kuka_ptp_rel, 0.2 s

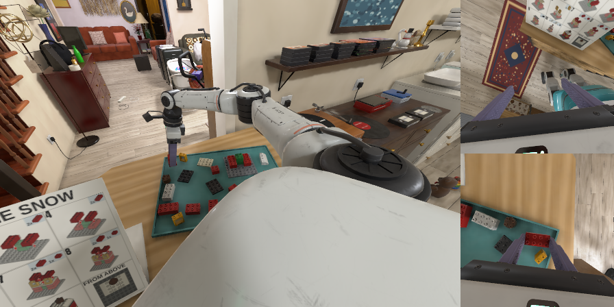R joints 82 49 -91 53 99 -73 -48, 599 -420 50, 14 17 -98, 76 -65 0, 62. L joints -2 128 44 120 -37 99 -129, 269 258 382, 0 0 -100, 0 -100 0, 128. Torso joints 375. Base. Head -60 40. Camera 112 -74 533, 38 -66 -65, -87 -50 0

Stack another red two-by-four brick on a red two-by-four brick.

R: PTP_REL {A1 1.93, A2 3.65, A3 0.71, A4 4.81, A5 -0.69, A6 -2.25, A7 1.59}
R: GRIP(52.3)
L: PTP_REL {A1 0.04, A2 0.04, A3 0.05, A4 0.02, A5 0.06, A6 0.00, A7 0.05}
